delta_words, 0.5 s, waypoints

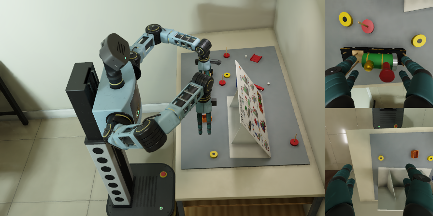R 39 1138 985, 0 100 0, 6 0 100, 112, tips 19 -66 131, 19 66 131, -19 66 131, -19 -66 131. L 78 1333 1483, 2 100 9, -23 9 -97, 96, tips 19 56 131, 19 -56 131, -19 -56 131, -19 56 131. Base. Camera 2213, -9 72 68, 99 13 0

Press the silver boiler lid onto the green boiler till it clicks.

R right 0 tipaway 0 L down 30 ccw 1 close 19t500494500i500507500m500507500r500494500 B500500500
